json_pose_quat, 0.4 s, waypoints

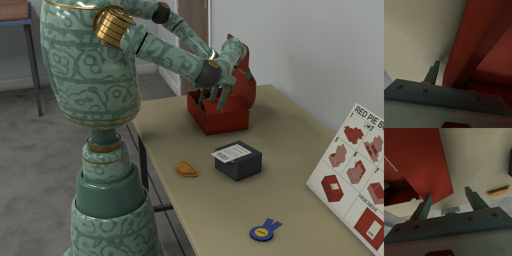R 427 -69 915, -33 1 -94, -3 -100 -1, 80. L 437 193 803, -28 -1 -96, 0 -100 1, 40. Base. Camera -166 -1721 1638, 26 87 -43, 95 -30 -2
{"right": {"position": [0.427, -0.069, 0.915], "rotation": [0.005, -0.986, 0.013, 0.167], "gripper": 0.080}, "left": {"position": [0.437, 0.193, 0.803], "rotation": [0.006, 0.990, -0.001, -0.141], "gripper": 0.040}, "base": [0.000, 0.000, 0.000]}

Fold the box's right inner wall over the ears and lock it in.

{"right": {"position": [0.428, -0.062, 0.910], "rotation": [0.005, -0.986, 0.013, 0.168]}, "left": {"position": [0.432, 0.192, 0.791], "rotation": [-0.007, 0.985, -0.010, -0.173]}}
